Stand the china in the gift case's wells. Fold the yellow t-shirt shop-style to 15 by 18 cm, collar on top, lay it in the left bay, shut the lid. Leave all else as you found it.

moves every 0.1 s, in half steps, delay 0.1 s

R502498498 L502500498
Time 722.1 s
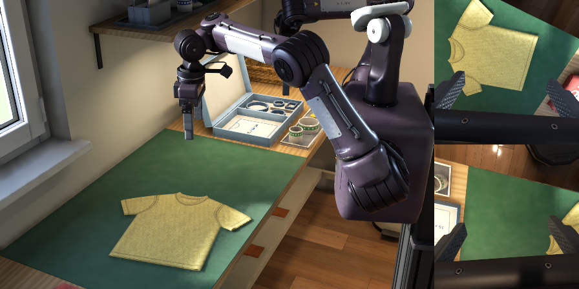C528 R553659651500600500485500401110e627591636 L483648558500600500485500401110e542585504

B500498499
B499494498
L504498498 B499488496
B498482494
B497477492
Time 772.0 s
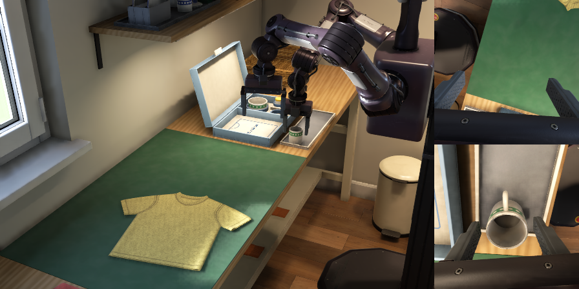C528 R571729709500600501596500470071e616626758 L534676637500600500402500519110e578600576

hold
hold
hold
R502498500500500500496
hold
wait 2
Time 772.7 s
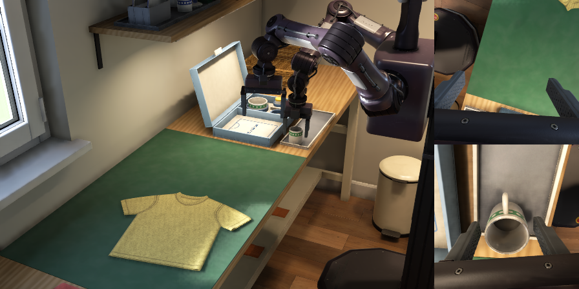C528 R571731709500600501596500470071e615627758 L534676637500600500402500519110e578600576

R502500502500500500496
R502500502500500500496
R504498500500500500496
R504498500500500500496
R502498502500500500496
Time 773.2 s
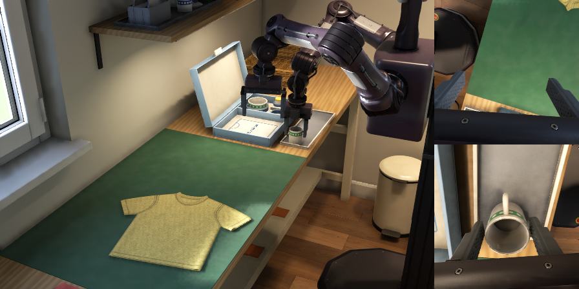C528 R571731709500600501596500470060e615627758 L534677637500600500402500519110e578600576

R502500502500500500496
R502500502500500502496
R502498500500500502496
R502498500500500500496
hold
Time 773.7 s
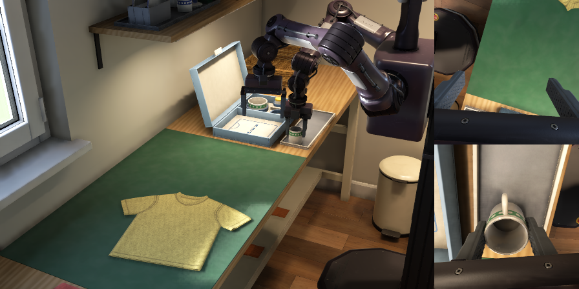C528 R571731709500600501596501470052e615627758 L534677637500600500402500519110e578600576

R502498502498500500496
hold
hold
hold
hold
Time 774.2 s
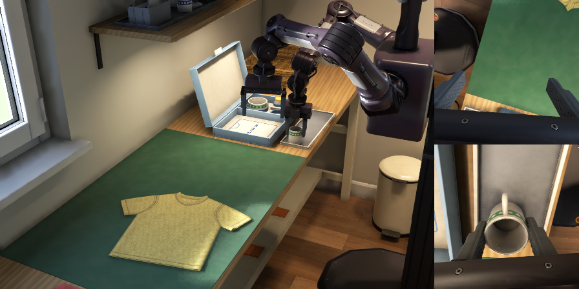C528 R571731709500600500596500471052e615627759 L534676637500600500402500519110e578600576

R502492500
R504484500
R504470500
R502458500
R502448504
R501446510e518468498
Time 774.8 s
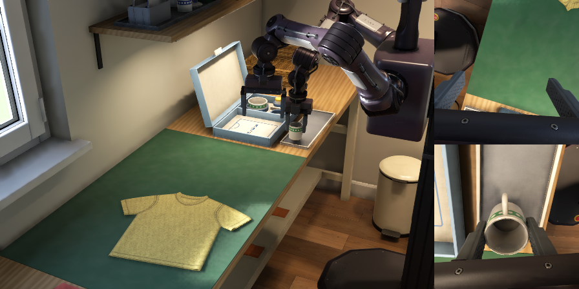C528 R571725709500600500596500470052e617624759 L534676637500600500402500519110e578600576

R499452524
R497462541
R493474559
R490482574
R489490582
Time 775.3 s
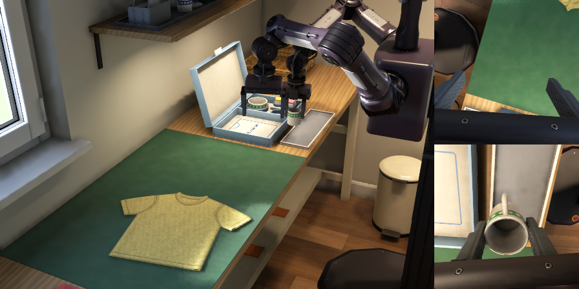C528 R569713717500600500596500471052e624618762 L534677637500600501402500519110e578600576

R489492584
R489494584
R487496584e515498508
R487500582
R487500582
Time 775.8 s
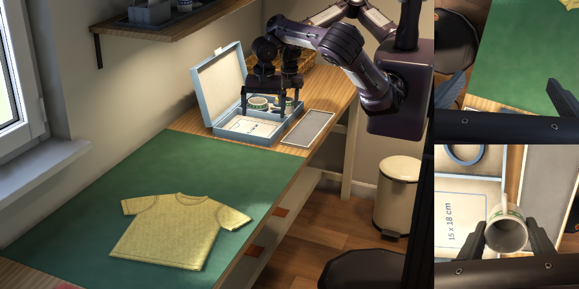C528 R566712740500600500596500471052e632618768 L534676637500600500402500519110e578600576

R487502582502502500500
R487502582
R490506572
R493510559
R495514541
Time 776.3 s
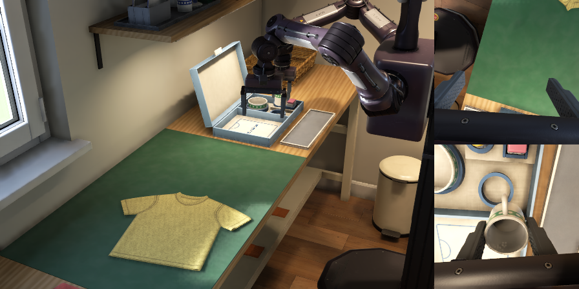C528 R561713762500600500595500470052e633620770 L534676637500600500402500519110e578600576

R497520525
R499522510
R500522502e491526507
R502516500e493522507
R502510500
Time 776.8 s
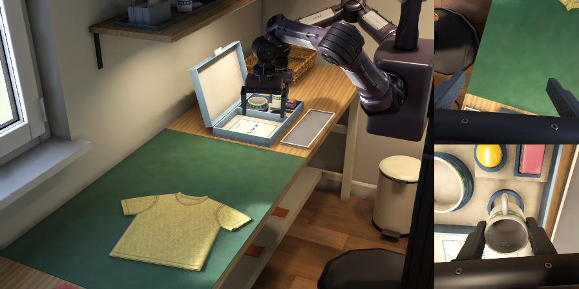C528 R560719769500600501595500470052e631625771 L534676637500600500402500519110e578600575

hold
hold
hold
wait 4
R502500498
R502502500
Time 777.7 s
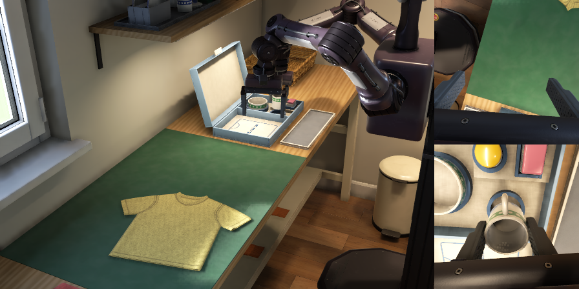C528 R560720769500600501595500470052e631626772 L534676637500600500402500519110e578600575

R502508500
R502512502500498500500
R502516502
R502518500
R502518500
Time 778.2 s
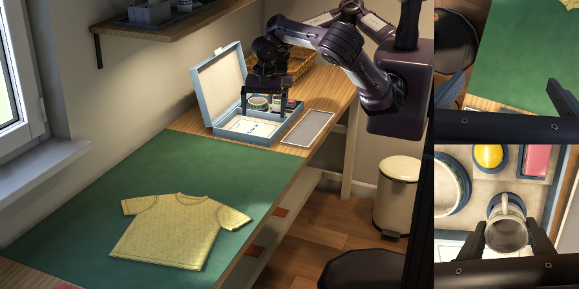C528 R560724769500600500596500471052e631627772 L534676637500600500402500519110e578600575

R502516500
R502516498e496522504
R502516498e497526506
R502514500498500500500
R502510502
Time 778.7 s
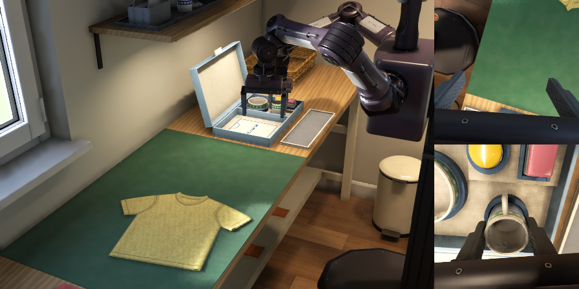C528 R560729769500600500596500471052e630632773 L534676637500600500402500519110e578600575

R504506500
R504504500
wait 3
R502498498500500500514
hold
hold
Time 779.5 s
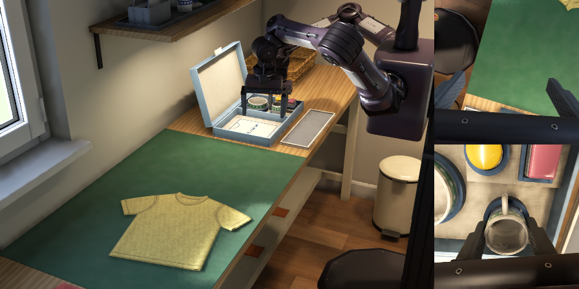C528 R560731769500600500596500471052e630633773 L534676637500600500402500519110e578600575

hold
hold
hold
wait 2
R502492500
R502484500
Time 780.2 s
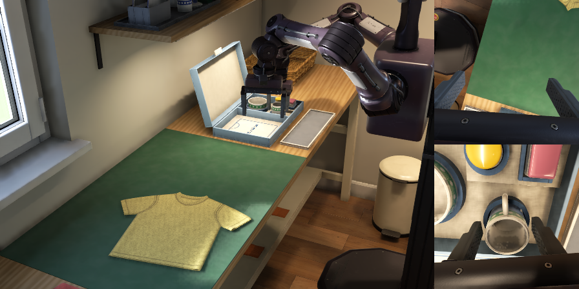C528 R560730769500600500596500471066e630633773 L534676637500600500402500519110e578600575

R502470500
R504458500500500500503
R506444499
R512438499500500500508
R522432496
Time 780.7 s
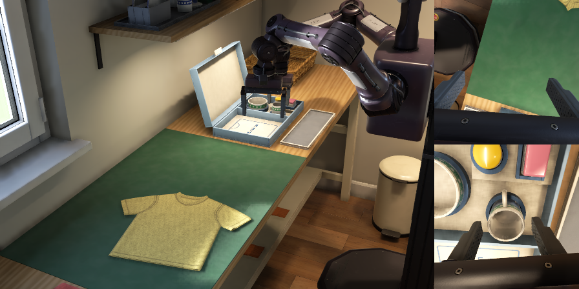C528 R560721769500600500596500471069e632629773 L534676637500600500402500519110e578600575

R532430494500500500509e530466501
R540428494e538454498
R547428493500500500509e544452495
R551426490e545450491
R551426490500498500509e547450487
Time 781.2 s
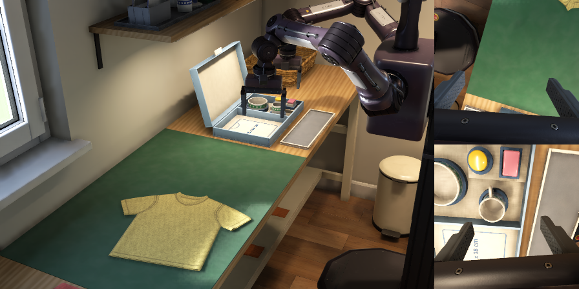C528 R569702768499600500596501471092e643618774 L534676637500600500402500519110e578600576

R549426490e546448481
R549430492500500500507e544456481
R545436493e540460479
R540446494e532468478
R528460495
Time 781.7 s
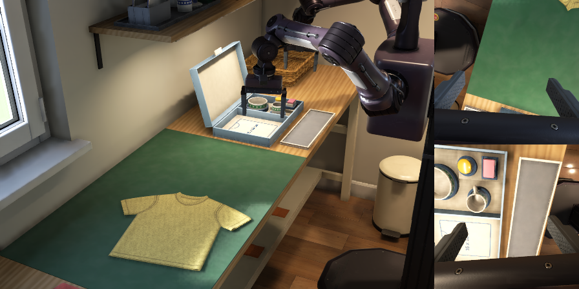C528 R582683766499600500596501471108e658605770 L534676637500600500402500519110e578600576

R518476496500498498500
R508488499
hold
hold
hold
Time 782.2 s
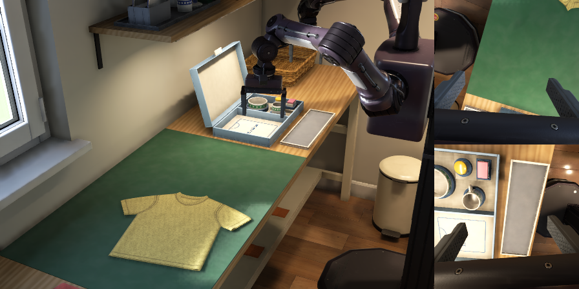C528 R586677765500600500596500472108e661603768 L534676637500600500402500519110e578600576

hold
B500503500
B501509500
B501516500
B502522500
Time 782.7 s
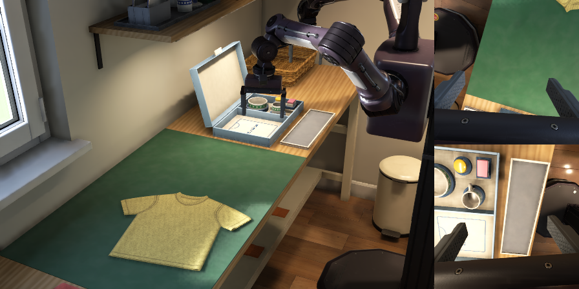C528 R585677764500600500596500472108e660603766 L533676636499600500402499519110e577600574

R499498492502500500500 B502528500
B502534499
B503539499
B503544500
B503548500
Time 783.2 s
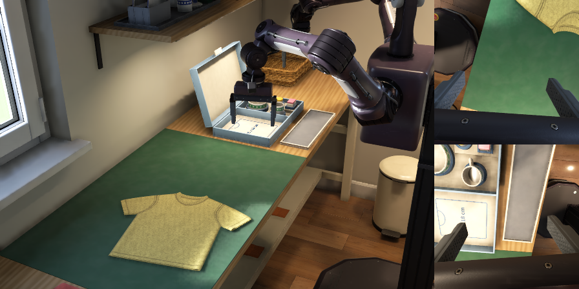C528 R576677748500600500596500472108e652603752 L524676620500600500402500519110e569600560

B504553500
B505557500
B505560500
B504562499
B504564499
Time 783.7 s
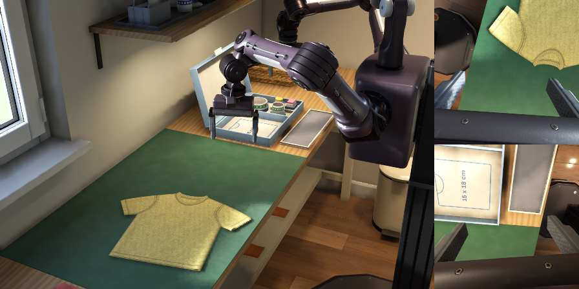C528 R560677721500600500596500472108e637603726 L508676593500600500402500519110e554600534

B505566499
B505567500
B505568500
B505568500
B505566499
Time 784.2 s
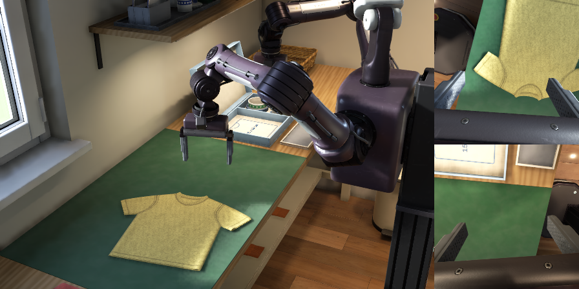C528 R541677689500600500596500472108e619603694 L489676562500600500402500520110e535600503

B504564499
B504563499
B504561500
B505557500
B504553500
